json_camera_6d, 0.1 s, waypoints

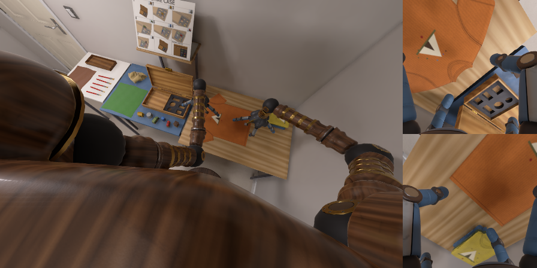R 383 -54 1004, 0 36 93, 33 -88 34, 115, tips 0 -68 179, 146 0 157, 0 67 179, -146 0 157. L -10 -181 1054, 0 36 93, -33 88 -34, 112, tips 0 65 179, 146 0 157, 0 -66 179, -144 0 160. Base. Head 18 69. Camera 1127, 0 -36 -93
{"right": {"position": [0.383, -0.054, 1.004], "rotation": [-0.943, -0.308, 0.124, 0.332, -0.880, 0.340], "gripper": 0.115, "thumb": [0.000, -0.068, 0.179], "index": [0.146, 0.000, 0.157], "middle": [0.000, 0.067, 0.179], "ring": [-0.146, 0.000, 0.157]}, "left": {"position": [-0.010, -0.181, 1.054], "rotation": [0.944, 0.307, -0.121, -0.330, 0.879, -0.344], "gripper": 0.112, "thumb": [0.000, 0.065, 0.179], "index": [0.146, 0.000, 0.157], "middle": [0.000, -0.066, 0.179], "ring": [-0.144, 0.000, 0.160]}, "base": [0.000, 0.000, 0.000], "head": [0.319, 1.197]}

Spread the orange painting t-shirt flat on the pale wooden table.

{"right": {"position": [0.383, -0.048, 1.018], "rotation": [-0.944, -0.307, 0.123, 0.331, -0.881, 0.339], "gripper": 0.087, "thumb": [0.000, -0.052, 0.179], "index": [0.146, 0.000, 0.157], "middle": [0.000, 0.052, 0.179], "ring": [-0.146, 0.000, 0.157]}, "left": {"position": [-0.011, -0.177, 1.069], "rotation": [0.944, 0.307, -0.121, -0.330, 0.880, -0.342], "gripper": 0.084, "thumb": [0.000, 0.050, 0.179], "index": [0.146, 0.000, 0.157], "middle": [0.000, -0.051, 0.179], "ring": [-0.147, 0.000, 0.157]}, "base": [0.000, 0.000, 0.000], "head": [0.319, 1.197]}
